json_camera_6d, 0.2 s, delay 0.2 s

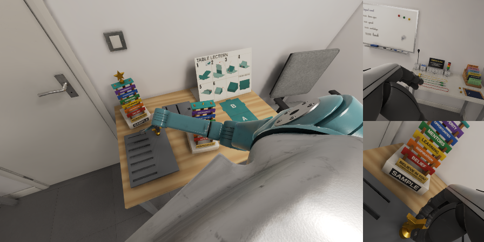R -131 40 759, 0 63 77, -35 -73 59, 13, tips 15 33 124, 21 60 126, 4 61 126. L -593 193 16, -61 5 79, 63 -57 52, 96, tips 15 12 123, 21 -106 124, 4 -106 125. Base. Head -42 51. Camera 1479, 0 -63 -77
{"right": {"position": [-0.131, 0.040, 0.759], "rotation": [-0.939, 0.265, -0.221, -0.345, -0.728, 0.593], "gripper": 0.013, "thumb": [0.015, 0.033, 0.124], "index": [0.021, 0.060, 0.126], "middle": [0.004, 0.061, 0.126]}, "left": {"position": [-0.593, 0.193, 0.016], "rotation": [-0.478, -0.819, -0.318, 0.634, -0.572, 0.520], "gripper": 0.096, "thumb": [0.015, 0.012, 0.123], "index": [0.021, -0.106, 0.124], "middle": [0.004, -0.106, 0.125]}, "base": [0.000, 0.000, 0.000], "head": [-0.729, 0.887]}

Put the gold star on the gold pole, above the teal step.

{"right": {"position": [-0.131, 0.040, 0.759], "rotation": [-0.939, 0.265, -0.220, -0.345, -0.729, 0.591], "gripper": 0.000, "thumb": [0.015, 0.034, 0.124], "index": [0.021, 0.055, 0.125], "middle": [0.004, 0.052, 0.126]}, "left": {"position": [-0.593, 0.193, 0.016], "rotation": [-0.478, -0.819, -0.318, 0.634, -0.572, 0.520], "gripper": 0.096, "thumb": [0.015, 0.012, 0.123], "index": [0.021, -0.106, 0.124], "middle": [0.004, -0.106, 0.125]}, "base": [0.000, 0.000, 0.000], "head": [-0.729, 0.887]}
